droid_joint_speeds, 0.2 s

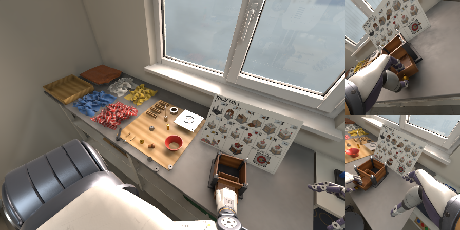R joints 29 46 -28 99 78 -66 2, 533 -199 221, -22 37 -90, 86 51 0, 96, tips 15 -12 123, 21 106 124, 4 106 125, -13 107 122, -28 104 102. L joints -5 1 -47 102 -49 -80 71, 408 21 50, 19 7 -98, -90 -38 -20, 23, tips 15 -28 124, 23 -66 125, 6 -67 125, -10 -43 56, -22 -42 51. Torso joints 887. Base. Camera 111 56 753, 53 49 -69, 68 -74 0

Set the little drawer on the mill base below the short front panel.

[0.00, 0.00, 0.00, 0.00, 0.00, 0.00, 0.00, 0.00, 0.000, 0.000, 0.000, 0.000, 0.000, 0.000, 0.000, 0.000, 0.000, 0.000, 0.000, 0.000, 0.000, 0.000, 0.000, 0.02, -0.01, -0.03, 0.27, 0.02, -0.20, -0.22, 0.72, 0.000, 0.040, 0.006, 0.002, -0.032, 0.003, 0.000, -0.032, 0.005, 0.000, 0.000, 0.000, 0.000, 0.000, 0.000, 0.001, 0.000, 0.000, 0.00]
